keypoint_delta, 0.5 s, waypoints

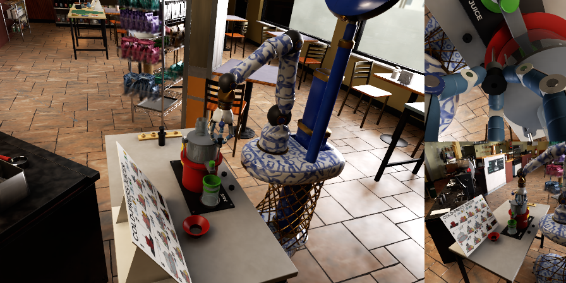R 88 604 1081, -2 100 0, -80 -1 60, 20, tips 0 -19 145, 16 8 146, -14 10 146. Base. Camera 878, 4 50 87, 100 -9 0

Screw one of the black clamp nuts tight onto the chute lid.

R502501500466499500537500502t500520490i477484484m518480485 B500501500
